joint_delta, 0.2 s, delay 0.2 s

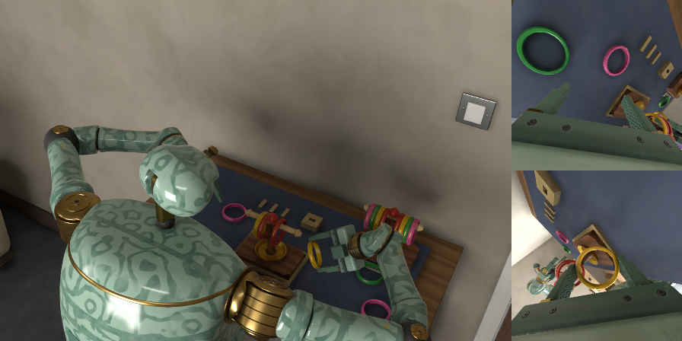R joints 62 64 -55 105 -82 77 29, 466 -200 946, -1 79 -61, -41 -56 -72, 75. L joints 103 57 -96 115 -104 72 55, 482 176 947, 13 -41 -90, 31 -85 43, 95. Torso joints 273. Base. Camera -607 -587 2085, 70 38 -61, 50 -86 3

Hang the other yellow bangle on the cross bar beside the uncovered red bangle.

R379546571537687338712495 L575515415547302588409500 B500500500
